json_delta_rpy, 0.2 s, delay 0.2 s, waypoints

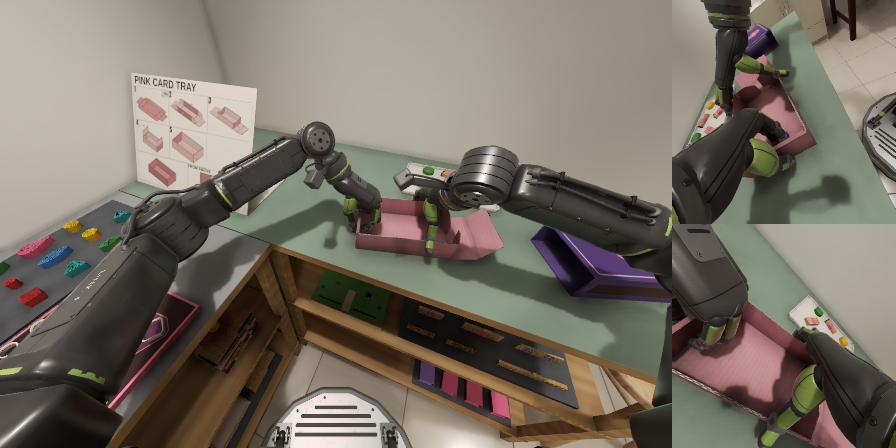R 466 -199 836, -2 2 -100, 99 -13 -2, 96, tips 15 -33 109, 22 126 111, 4 125 112, -12 123 111, -28 116 93. L 473 -59 820, -9 1 -100, 14 99 0, 5, tips 15 -34 125, 23 -54 124, 6 -54 123, -10 -43 53, -22 -42 51. Base. Head 0 45. Camera 101 -1 1205, 71 0 -71, 0 -100 0

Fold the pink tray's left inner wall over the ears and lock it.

{"right": {"position": {"x": 1.9, "y": 0.1, "z": 0.0}, "rotation": {"roll": -0.2, "pitch": -0.4, "yaw": -0.2}, "thumb": {"thumb_x": 0.6, "thumb_y": 2.5, "thumb_z": 1.7}, "index": {"index_x": -0.8, "index_y": -2.8, "index_z": 1.6}, "middle": {"middle_x": 0.0, "middle_y": 0.8, "middle_z": -0.8}, "ring": {"ring_x": -0.4, "ring_y": -0.8, "ring_z": 0.1}, "little": {"little_x": -0.8, "little_y": 1.9, "little_z": -2.8}}, "left": {"position": {"x": 2.0, "y": 0.2, "z": -1.5}, "rotation": {"roll": 0.1, "pitch": 0.0, "yaw": 0.0}, "grip": 0.00, "thumb": {"thumb_x": 1.5, "thumb_y": -11.7, "thumb_z": -3.2}, "index": {"index_x": 0.0, "index_y": -0.1, "index_z": 0.0}, "middle": {"middle_x": 0.0, "middle_y": 0.6, "middle_z": 0.6}, "ring": {"ring_x": -0.2, "ring_y": 0.3, "ring_z": 2.7}, "little": {"little_x": 0.8, "little_y": 0.4, "little_z": 0.6}}, "base": {"forward": 0.0, "left": 0.7, "turn_left": 0.0}}
